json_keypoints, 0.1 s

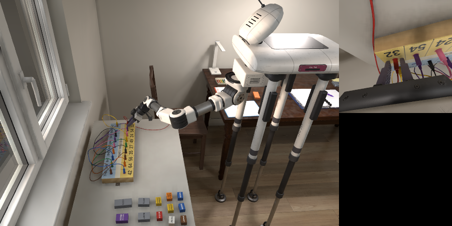R 864 -196 820, 64 -2 -77, 2 100 -1, 24. Base. Camera 735 1275 1907, -8 -82 -56, -100 8 2
{"arm": {"points": [787.5, -194.1, 911.9, 863.7, -218.3, 819.8, 864.6, -174.6, 819.4]}, "base": [0.0, 0.0, 0.000]}

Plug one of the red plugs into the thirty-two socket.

{"arm": {"points": [787.8, -194.3, 911.8, 863.9, -219.7, 819.7, 864.9, -173.8, 819.3]}}
